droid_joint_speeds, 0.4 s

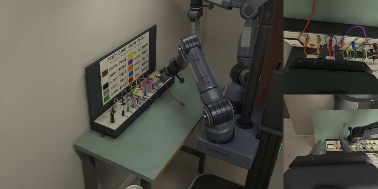R joints -40 9 -39 72 -15 105 -5, 392 -293 427, -8 0 -100, -6 100 0, 62. L joints -43 61 -1 86 -76 39 100, 545 -130 109, 63 0 -77, 1 100 1, 24. Torso joints 517. Base. Camera -248 1397 1110, 43 -73 -53, -86 -51 0

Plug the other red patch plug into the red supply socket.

[0.15, 0.35, 0.00, 0.45, 0.27, -0.27, 0.28, 0.73, 0.16, -0.56, 0.24, 0.36, 0.31, 0.17, -0.43, 0.78, -0.001, 0.000, 0.000, 0.000]
